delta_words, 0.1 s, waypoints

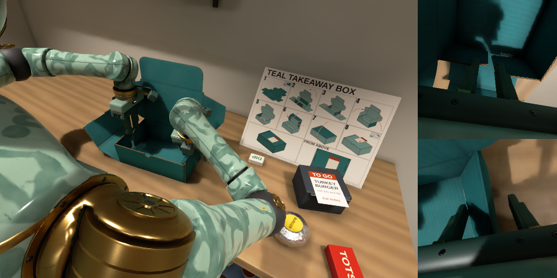R -14 482 554, 11 93 36, 95 1 -32, 65. L -232 437 621, 0 100 2, -34 2 -94, 26. Base. Camera 523, 4 60 80, 100 -6 0

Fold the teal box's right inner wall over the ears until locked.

R right 8 down 5 near 2 tipaway 0 close 1 L left 1 down 14 away 2 tipnear 1 open 2 B500500500
